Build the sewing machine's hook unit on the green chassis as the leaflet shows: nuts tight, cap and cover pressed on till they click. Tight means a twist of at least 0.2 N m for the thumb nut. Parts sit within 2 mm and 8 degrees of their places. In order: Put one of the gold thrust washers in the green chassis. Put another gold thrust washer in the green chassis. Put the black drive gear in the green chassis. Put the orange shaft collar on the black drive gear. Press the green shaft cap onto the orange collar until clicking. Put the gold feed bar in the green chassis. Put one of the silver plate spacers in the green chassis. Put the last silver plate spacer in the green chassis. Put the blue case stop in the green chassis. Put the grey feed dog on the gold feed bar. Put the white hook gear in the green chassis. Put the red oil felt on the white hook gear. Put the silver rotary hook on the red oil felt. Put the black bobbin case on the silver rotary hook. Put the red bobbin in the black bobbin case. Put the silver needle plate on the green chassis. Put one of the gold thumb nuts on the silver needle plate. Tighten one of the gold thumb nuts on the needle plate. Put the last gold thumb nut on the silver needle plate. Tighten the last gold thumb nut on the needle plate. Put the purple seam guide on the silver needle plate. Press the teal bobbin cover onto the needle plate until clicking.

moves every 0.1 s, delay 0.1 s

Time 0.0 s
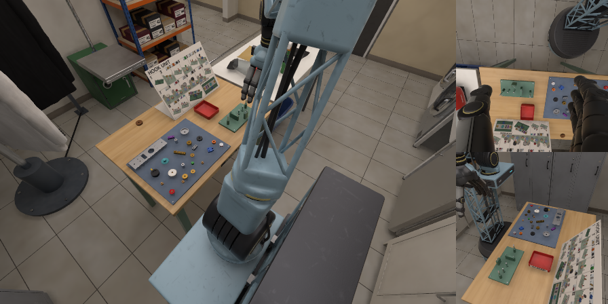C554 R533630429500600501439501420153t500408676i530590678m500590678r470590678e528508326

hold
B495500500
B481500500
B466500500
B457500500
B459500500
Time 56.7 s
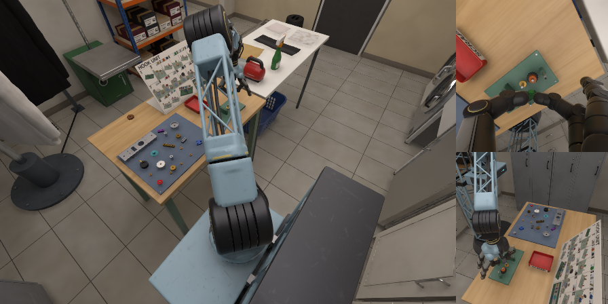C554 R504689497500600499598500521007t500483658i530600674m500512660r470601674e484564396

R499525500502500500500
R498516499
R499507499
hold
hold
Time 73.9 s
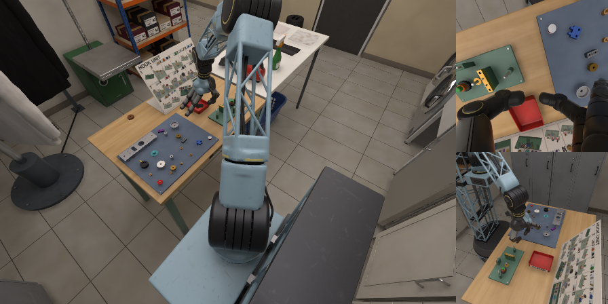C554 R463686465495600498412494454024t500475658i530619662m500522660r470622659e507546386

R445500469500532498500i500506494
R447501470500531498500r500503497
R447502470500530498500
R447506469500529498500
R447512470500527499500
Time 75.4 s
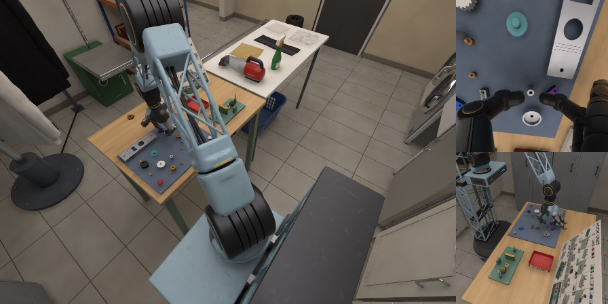C554 R410704436500600501416500554024t500475658i530619662m500523660r470622659e455548375

R501505500
R502510500
R502512501
R501511501
R500508500
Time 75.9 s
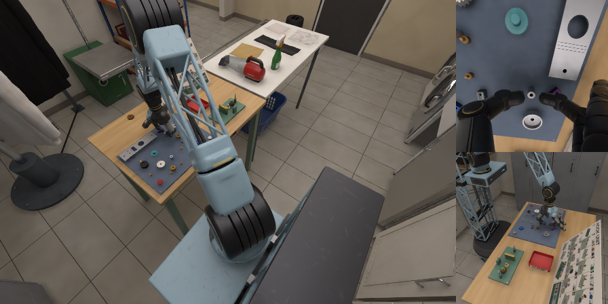C554 R411708436500600501415500553024t500475658i530619662m500523660r470622659e455549376

R500506499
R500503499
R500501500
hold
Rt500504500m500496500r500503497
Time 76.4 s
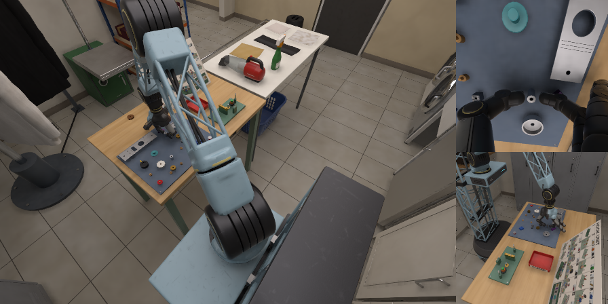C554 R411710436500600501415500553024t500475658i530619662m500523660r470622659e454551377

Rt500505500m500495500
Rm500495500
Rt500504500m500495500r500503497
Rt500503500m500495500
Rt500503500m500495500
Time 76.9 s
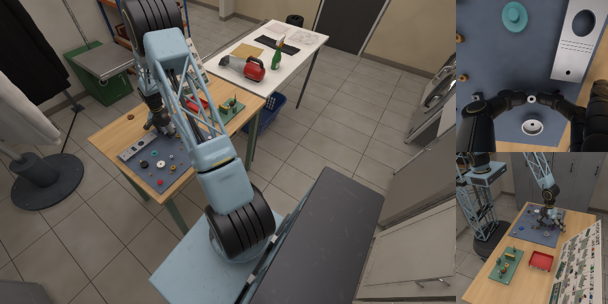C554 R411710436500600501415500553013t500480658i530619662m500516660r470621660e454551377

Rt500499499m500499499
Rt500501498i500503497m500497497r500501499
Ri500499500r500498502
Rt500503499i500498501m500496498r500496503
Ri500499501r500496503
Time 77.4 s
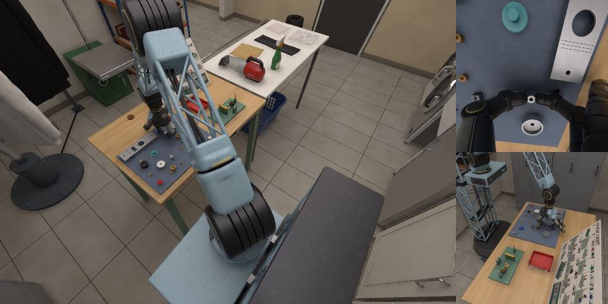C554 R411711436500600501415500553011t500481657i530615665m500514659r470619662e454551377

Ri500501499
Rr500495504
R500495500i500501499r500495504
R500487500i500497502r500497502
R501475500500501501500i500495503r500501499
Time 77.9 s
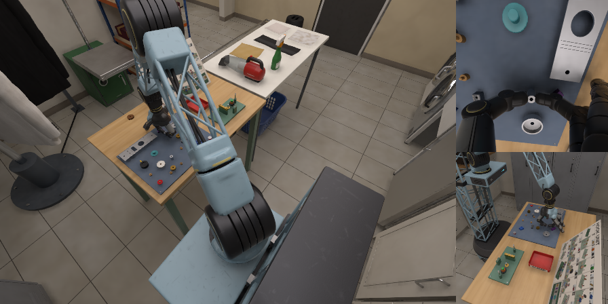C554 R411709436500600501415500553010t500481657i530614666m500514660r470613667e454551377

R502463501500503500500
R512457506499509500500i500496502r500504497
R527456513499517500500i500496502e523475488
R543464521500524500500e526479492
R553476526500529500500e523487497
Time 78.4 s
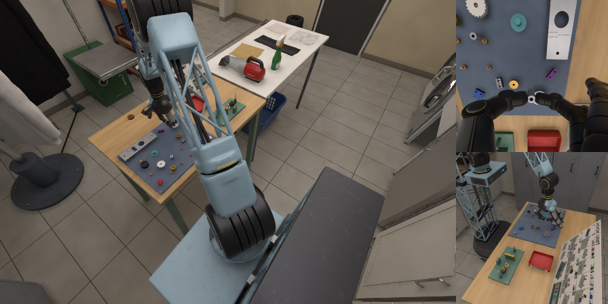C554 R419689440499600501427499568010t500481657i530607670m500515660r470610669e461540370

R557488528499532500500
R559495530499534500500
R560498529500535500500
R559499529500535499500
R558500529500533499500
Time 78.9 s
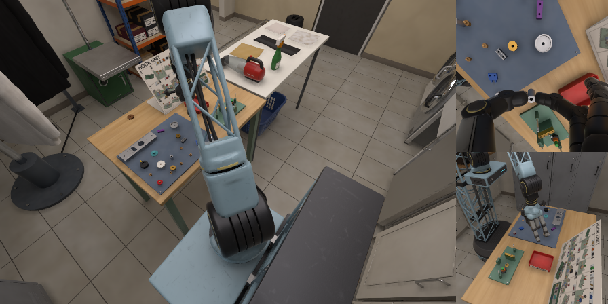C554 R450684455499600501480499598010t500481657i530606670m500514660r470610669e472536372

R558501529501530499500
R554502526501525500500
R546504522501519500500
R534509517500512499500
R519513510500507499500
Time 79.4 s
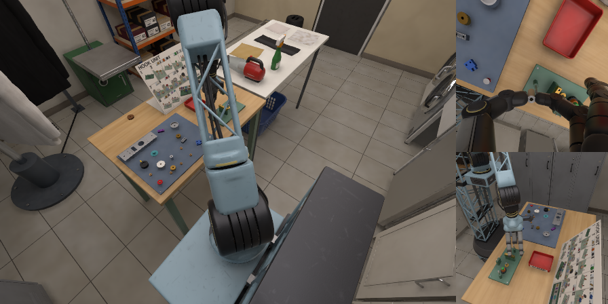C554 R478686468500600501527499596010t500481657i530606670m500515660r470610669e479541379

R509511504
R503506500
R500501499501500500500
hold
hold
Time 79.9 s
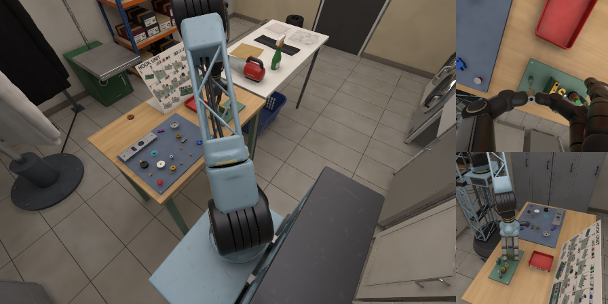C554 R482689470500600501531499595010t500481657i530606670m500514660r470610669e481544382

hold
R499501500501500500500
R499503499502500499500
R499503499
R499503499
R500503499
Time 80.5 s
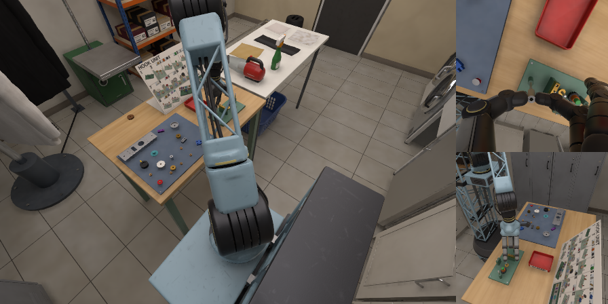C554 R481690470501600503531497595010t500481657i530606670m500514660r470610669e480544382

R500503500
R500503500
R500503500
R500506500
R500509500
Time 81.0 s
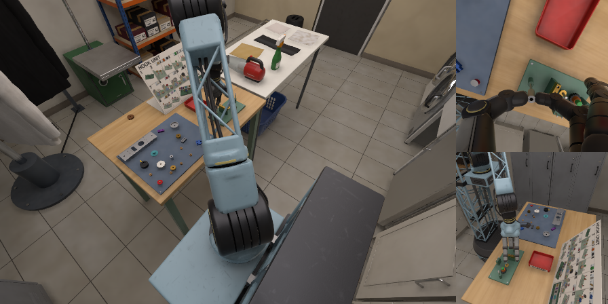C554 R481692470501600503531497595010t500481657i530606670m500514660r470610669e479545382

R500510500
R500510500
R500509499
R500509499
R500510500
